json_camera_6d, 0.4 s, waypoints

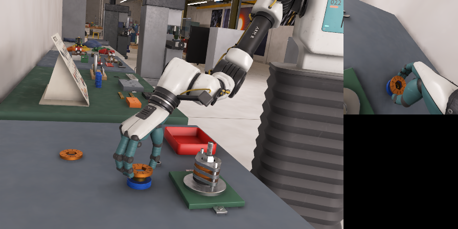R -69 115 702, -11 96 26, -72 10 -68, 50, tips 16 13 124, 24 78 125, 6 78 125, -10 42 56, -22 41 51. Base. Camera 333, 11 -96 -25
{"arm": {"position": [-0.069, 0.115, 0.702], "rotation": [0.682, 0.262, -0.683, -0.723, 0.097, -0.684], "gripper": 0.050, "thumb": [0.016, 0.013, 0.124], "index": [0.024, 0.078, 0.125], "middle": [0.006, 0.078, 0.125], "ring": [-0.010, 0.042, 0.056], "little": [-0.022, 0.041, 0.051]}, "base": [0.000, 0.000, 0.000]}

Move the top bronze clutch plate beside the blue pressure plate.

{"arm": {"position": [-0.070, 0.123, 0.704], "rotation": [0.682, 0.263, -0.683, -0.723, 0.096, -0.684], "gripper": 0.035, "thumb": [0.016, 0.025, 0.123], "index": [0.023, 0.072, 0.124], "middle": [0.006, 0.072, 0.124], "ring": [-0.010, 0.042, 0.056], "little": [-0.021, 0.041, 0.051]}, "base": [0.000, 0.000, 0.000]}
